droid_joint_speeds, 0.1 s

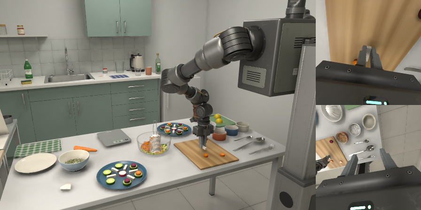R joints 111 35 -117 110 -71 11 -14, 500 -260 372, 0 0 -100, -3 -100 0, 60. L joints 62 20 -110 91 -60 -27 -18, 402 151 43, 0 0 -100, 5 -100 0, 12. Torso joints 895. Base. Camera -655 866 665, 88 -37 -29, -39 -92 -1

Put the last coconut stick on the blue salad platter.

[0.00, -0.02, 0.00, 0.00, 0.00, 0.00, 0.01, 0.45, 0.11, 0.60, -0.06, 0.52, 0.08, -0.07, -0.39, 0.92, 0.000, 0.000, 0.000, 0.00]
